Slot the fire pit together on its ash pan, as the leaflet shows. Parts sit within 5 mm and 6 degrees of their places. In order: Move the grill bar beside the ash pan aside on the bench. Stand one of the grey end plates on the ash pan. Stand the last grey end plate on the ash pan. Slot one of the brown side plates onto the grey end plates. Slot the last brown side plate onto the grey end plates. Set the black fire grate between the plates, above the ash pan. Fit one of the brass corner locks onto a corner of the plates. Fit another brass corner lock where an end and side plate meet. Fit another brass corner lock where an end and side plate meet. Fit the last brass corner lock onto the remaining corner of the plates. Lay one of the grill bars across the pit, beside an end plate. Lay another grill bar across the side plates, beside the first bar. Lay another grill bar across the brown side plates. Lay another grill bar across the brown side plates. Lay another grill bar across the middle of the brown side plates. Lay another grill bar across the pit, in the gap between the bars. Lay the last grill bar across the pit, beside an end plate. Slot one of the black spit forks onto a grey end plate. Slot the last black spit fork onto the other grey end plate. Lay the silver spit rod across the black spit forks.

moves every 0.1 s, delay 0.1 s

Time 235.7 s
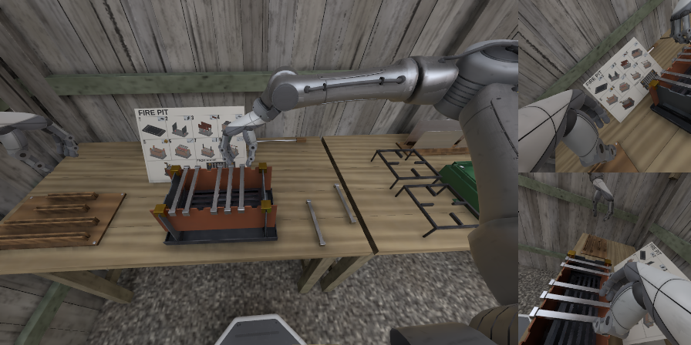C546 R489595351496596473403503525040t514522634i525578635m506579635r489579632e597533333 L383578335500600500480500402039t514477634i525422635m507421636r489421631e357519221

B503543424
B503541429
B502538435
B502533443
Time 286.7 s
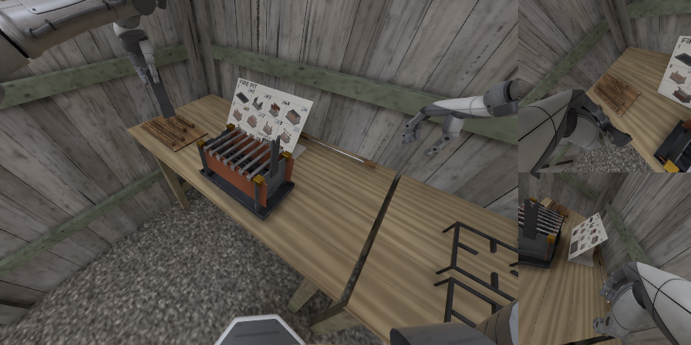C546 R608579347500600500469500595040t514523634i525579636m507579635r488579632e651521242 L426558404514597480557476421000t517457635i525440635m505441634r489435631e394525314

L550511496503492502500
L550511497503492502500
L550512497503493502500
L547514497503494502500e531503515
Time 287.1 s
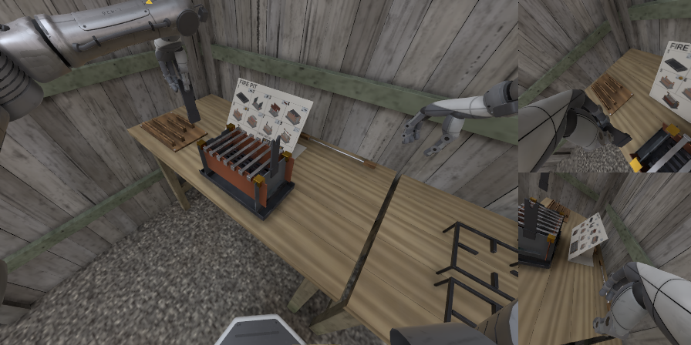C546 R608579347500600500469500595040t514523634i525579636m507579635r488579632e651521242 L448564404513598487566482427000t517457635i525440635m505441634r489435631e402527320

L539520497502495502500
L529524497502496501500
L515525498501497501500
L505520498
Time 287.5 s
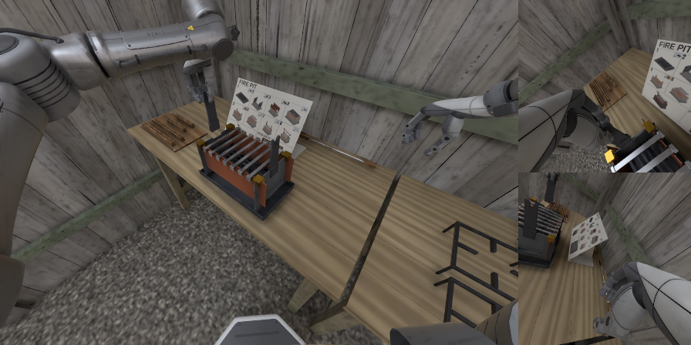C546 R608579347500600500469500595040t514523634i525579636m507579635r488579632e651521242 L463574403511599491572486432000t517457635i525440635m505441634r489435631e412530325

L500511498
hold
L499498498
hold
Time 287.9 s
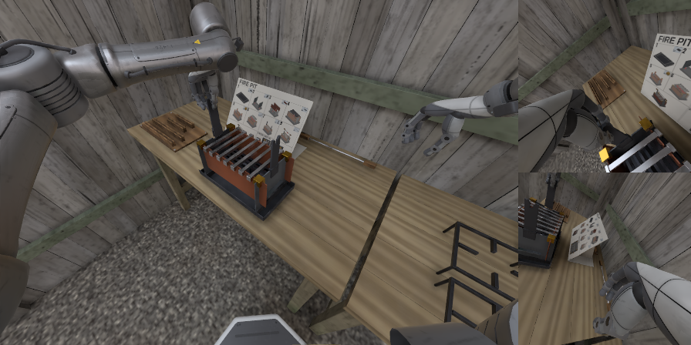C546 R608579347500600500469500595040t514523634i525579636m507579635r488579632e651521241 L464578403510599491572486432000t517457635i525440635m505441634r489435631e414533326

hold
hold
L497498500
L496498500
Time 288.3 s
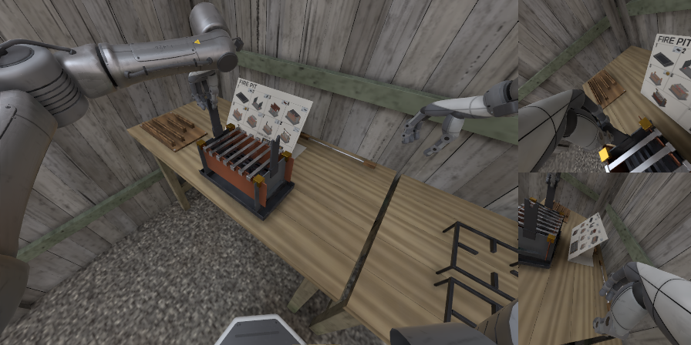C546 R608579347500600500469500595040t514523634i525579636m507579635r488579632e651521241 L464578403510599491572486432000t517457635i525440635m505441634r489435631e413533326

hold
hold
hold
L496502501
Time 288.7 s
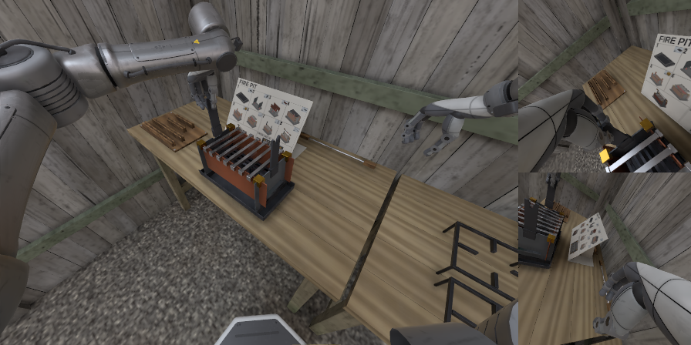C546 R608579347500600500469500595040t514523634i525579636m507579635r488579632e651521241 L463578404510599491572486432000t517457635i525440635m505441634r489435631e413533326

L494507503
L495511502
L497512499
L499507498
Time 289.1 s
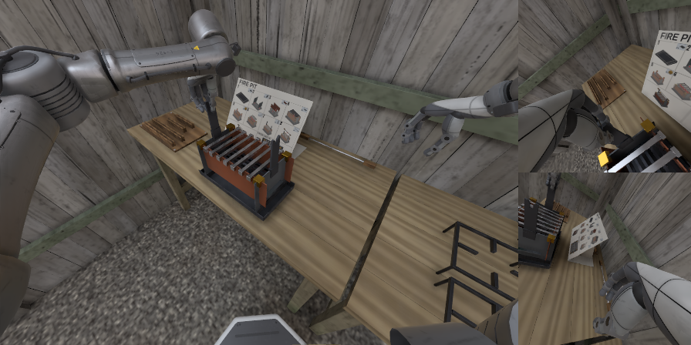C546 R608579347500600500469500595040t514523634i525579636m507579635r488579632e651521241 L462582405510599490572486432000t517457635i525440635m505441634r489435631e413535326

hold
hold
hold
L499503499
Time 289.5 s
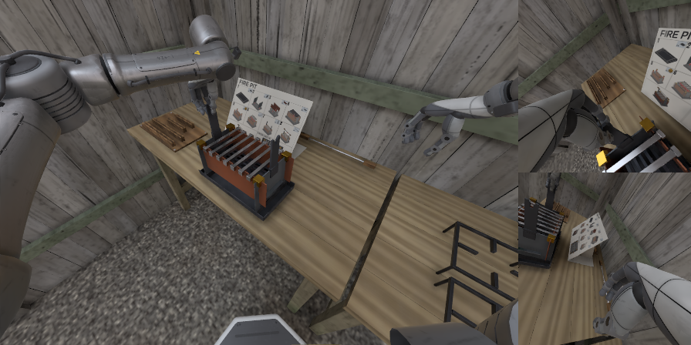C546 R608579347500600500469500595040t514523634i525579636m507579635r488579632e651521241 L462584405510599491572486432000t517457635i525440635m505441634r489435631e412537326

L499508498
L499510498
L499509498
L499505498
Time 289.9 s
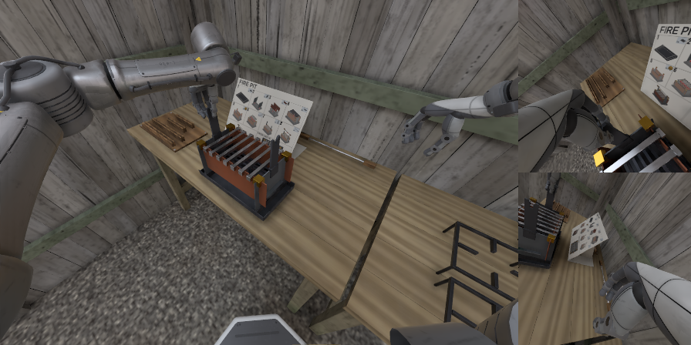C546 R608579347500600500469500595040t514523634i525579636m507579635r488579632e651521241 L462587405510599491572486432000t517457635i525440635m505441634r489435631e412538326

hold
hold
hold
R497505508500503500500t500501500i500497500m500498500r500498500 Lt501497499i499505498m500504498
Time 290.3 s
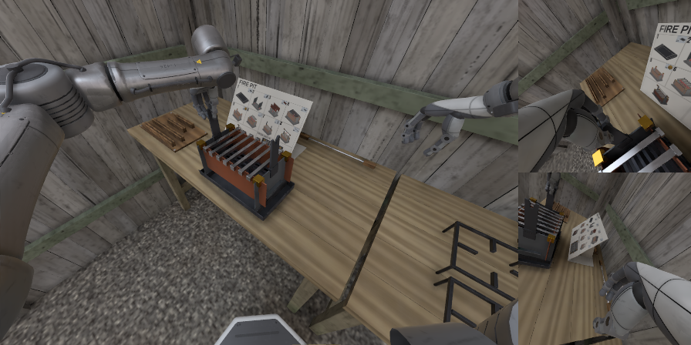C546 R608579348500600500469500595040t514523634i525579636m507579635r488579632e651521242 L462588405510599491572486432000t517457635i525440635m505441634r489435631e412539327

R496511519500507500500i500499500m500499500r500496500 Lt500499499i500502499m500501499
R496518530500510500500t500507499i500496499m500498499 Lt500499500i500499500m500499500
R496522536500512500500t500501500i500498500m500499500 Lt500499499r500499500
R495526541501514500500i500499500m500500501 L499499499i500498500m500499500r500498500
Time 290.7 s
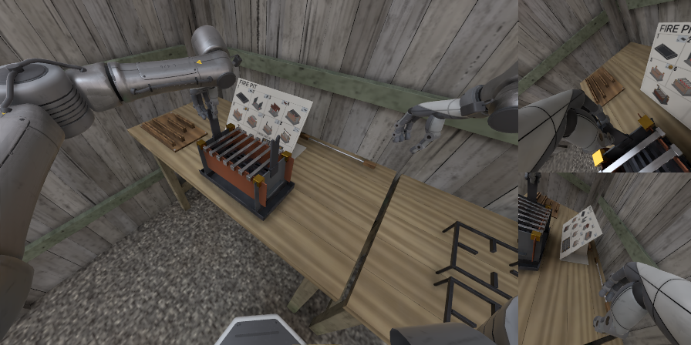C546 R607585357499600499480501598033t515526634i525575635m507577635r488575632e651523250 L462588405510599491572486432003t517460635i525439635m505440634r489435631e412539327

R494527543501516499500t500506499i500496499m500498500 L499496498t500500499m500499500r500498500
R493527544501516499500t500500501i500499500m500499500 L499487498t500502500i500497500m500497500r500496500
R494527544501516499500t500501500i500499500m500498499 L499476498t499508500i500494500m500492501r500493500e505487500
R494528544501516500500t500498501i500502501m500499500 L498463497t498510500i500491500m500489501r500491500e506479499
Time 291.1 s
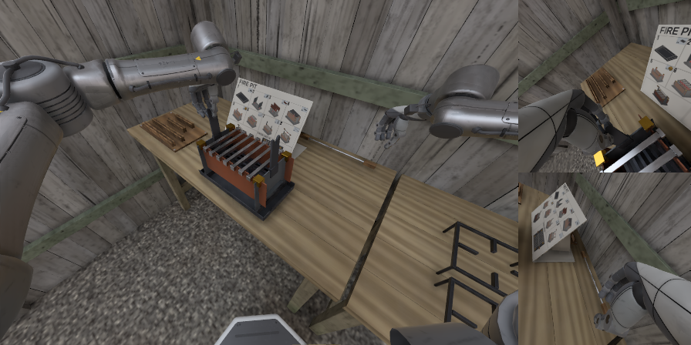C546 R606596376499600499502501600030t515528634i525573635m507575635r488575632e649530270 L462585404510599491572486432007t517461635i525437635m505437634r489431631e412538326

R494528544502516500500i500501500 L495457494500502500500t498511499i500489500m501488501r500489500e503476497
R494528544501515499500e478524549 L484462485500506501500t498510499i500489500m501488500r500489500
R494527544501515499500e475524547 L472474474501510501500t499508499i499492500m501491500r500492500
R493526544501516499500e470525548 L463489466501513501500t499505500m500496500
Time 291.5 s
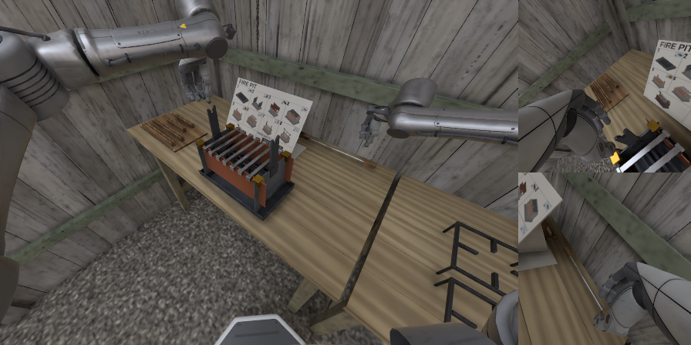C546 R604609395499600499524502597031t515527634i525574635m507575635r488575632e642540290 L457569400509599491568488428035t515474634i525423635m506422635r489417631e409529323

R493526544501516499500 L459500463501515501500i500499500r499500500
R494527544502516499500 L459506462501515501500m500502500r500502500
R495529544502516499500 L460507462501515501500
R496529544501516499500 L460506462501515501500r500503500
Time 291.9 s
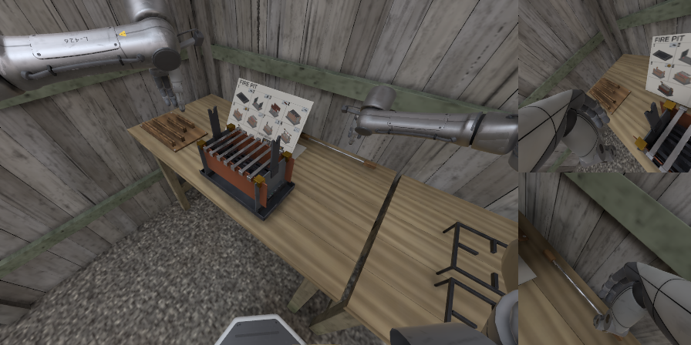C546 R602621414499600499546501589031t515527634i525574635m507574635r488575632e630550309 L442570386505600493552491415040t514478634i525421635m506421635r489417631e387528310

R496529542501515499500 L460506462500515500500r500503500
R495531534501512499500e447529533 L459506462500515500500r500503500
R496533525502509499500e452528525 L459506461501515500500
R498529514502506499500 L459505461502515500500
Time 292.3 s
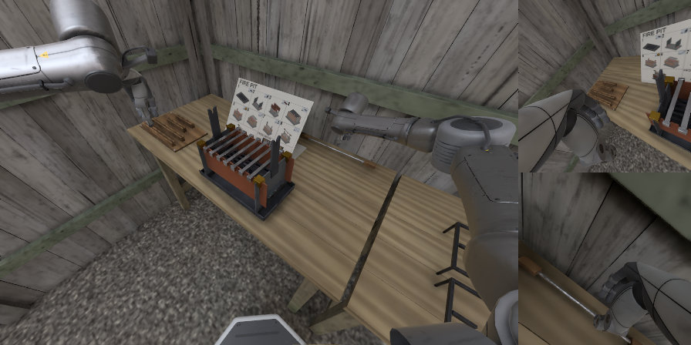C546 R601635431499600498563502578031t515527634i525574635m507574635r488575632e611562324 L424572370502600494532493405040t514478634i525421635m506421635r489420631e368530290

R500522504 L460505461501515501500
R501512499 L461505461501515501500
L462506462501515500500
L461505463502515499500
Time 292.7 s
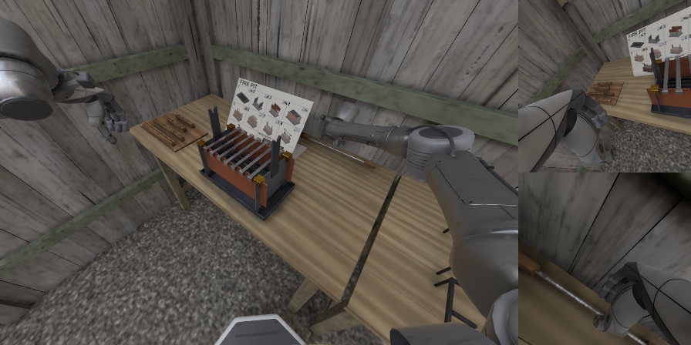C546 R601644434499600500565501576031t515527634i525574635m507574635r488575632e602570328 L407575355500600496510496401040t514478634i525421635m506422635r489420631e355529263

L461505463502514500500
L463505465502513500500
R501499499 L467504468501512500500
L474503476501510500500
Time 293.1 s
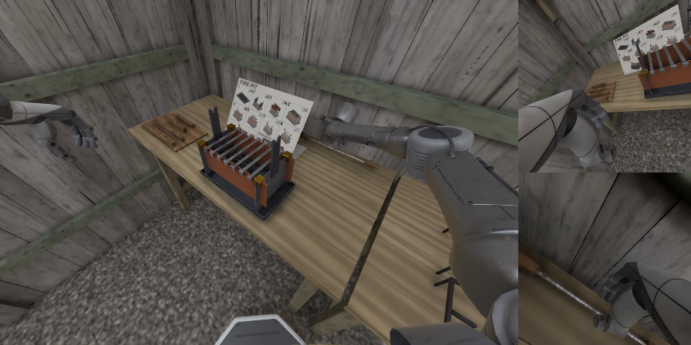C546 R601643434500600500565500576031t515527634i525574635m507574635r488575632e602570328 L391577340500600500489500401040t514478634i525421635m506422635r489420631e353523236

L482502483501507500500
L491501491500504500500
hold
L500499499
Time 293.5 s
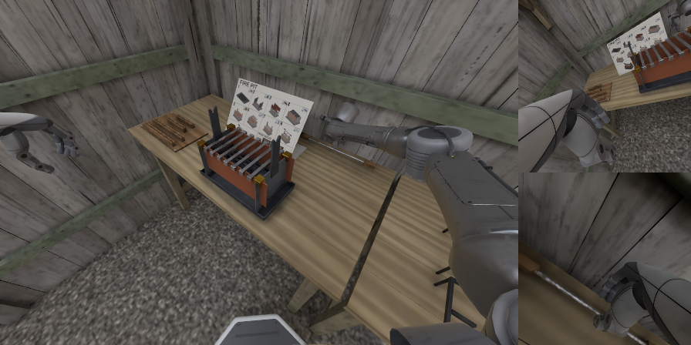C546 R601643434500600500565500576031t515527634i525574635m507574635r488575632e602570329 L384578335500600501480501402040t514478634i525421635m506422635r489420631e355519224

hold
R501500499t500503500i500499500m500498500r500498500 L501498498
R501509499t501506500i500496500m500495500r500494500
R501518500i500496500
R501522500t501505500i500496500m500495500r500494500
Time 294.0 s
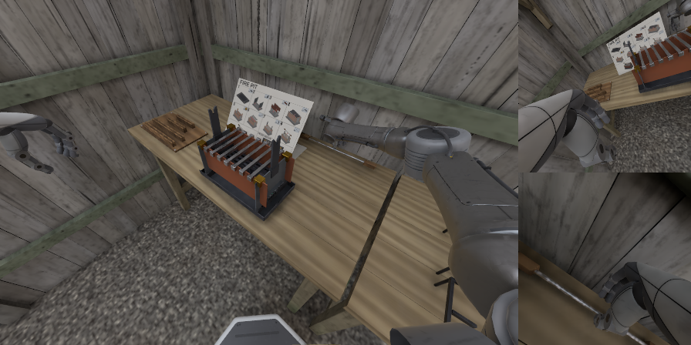C546 R601645434500600500565500576027t515529634i525573635m507572635r488573632e601571329 L384578334500600500480500402040t514478634i525421635m506422635r489420631e355519224

R501519499t501505500i500496500m500495500r500494500
R500511498i500496500m500495500r500494500
Rt501505500i500495500m500495500r500494500
R501504499500500499500t501505500i500495500m500495500
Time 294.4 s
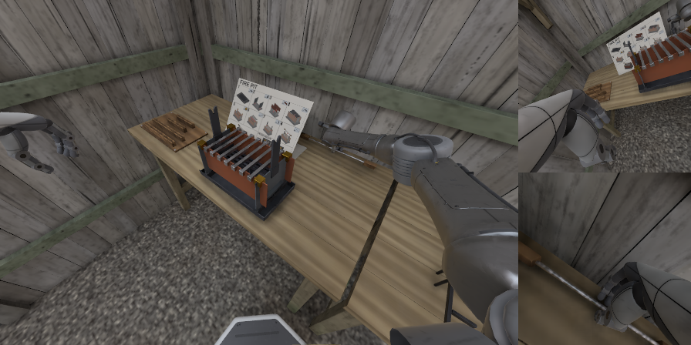C546 R601652435499600500565500576016t516534635i525568635m507566635r488565632e597576329 L384578335500600500480500402040t514478634i525421635m506422635r489420631e355519224

Rt501505500i500495500m500496500
Rt500503499i500499500m500499500
Rt501510497i499497499m500498499
Rt502515495i499495498m500496498 L502499500
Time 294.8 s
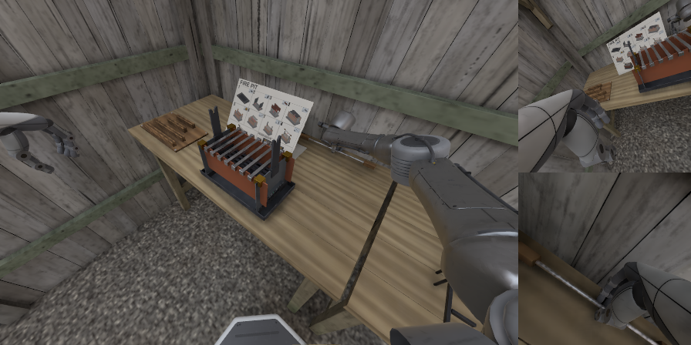C546 R601652435500600500565500576010t516535635i525562635m507561636r488561632e597577330 L384578335500600500480500402040t514478634i525421635m506422635r489420631e355519225

Rt502518494i499493497m500495498
Rt502518494i499492497m500495498r500495500
Rt501517494
Rt501517494m499495498r500496498
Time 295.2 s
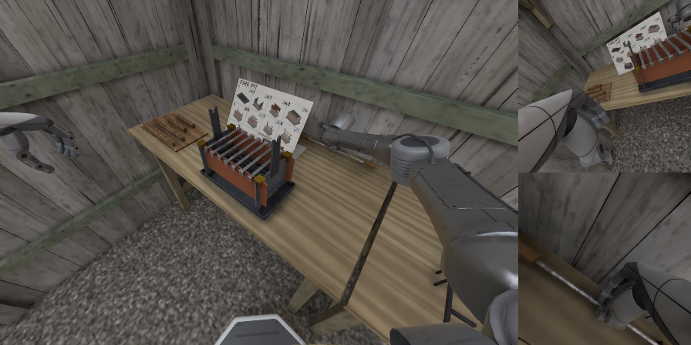C546 R601652435500600500565500576004t517540634i524560634m507560635r488560632e597577330 L384578335500600500480500402040t514478634i525421635m506422635r489420631e355519225

Rt501517494r501495498
Rt501516495i499494498
Rt501516495m500496498r500498499
Rt503515495r500506500
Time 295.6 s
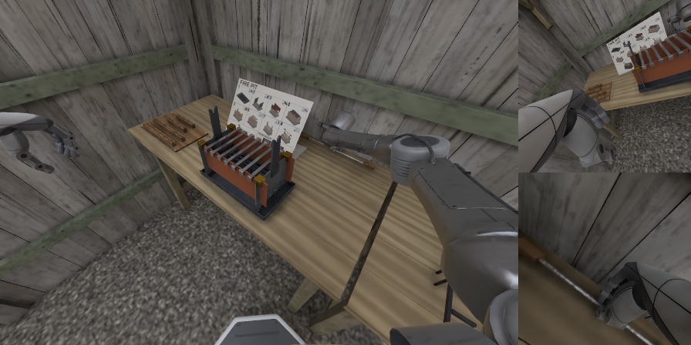C546 R601652435500600500565500576003t517540634i524560634m506559635r489558632e597577330 L384578335500600500480500402040t514478634i525421635m506422635r489420631e355519225

hold
Rr501506499
Rr500506499
Rr500507500
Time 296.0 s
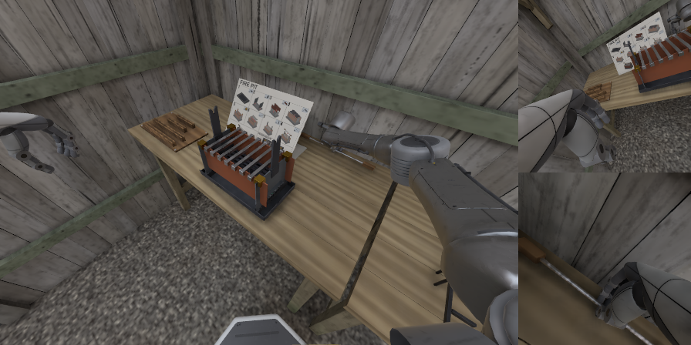C546 R601652435500600500565500576003t517540634i524560635m506560635r489564631e597577330 L384578335500600500480500402040t514478634i525421635m506422635r489420631e355519225

Rr500509501
Rr500510501
Rr500508501
hold
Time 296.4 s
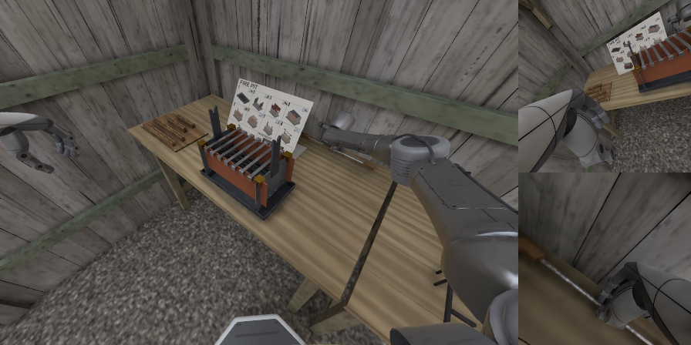C546 R601652435500600500565500576003t517540634i524560635m506560635r489574632e597577330 L384578335500600500480500402040t514478634i525421635m506422635r489420631e355519225

hold
R501492498
R501479498
R498463496e516475499
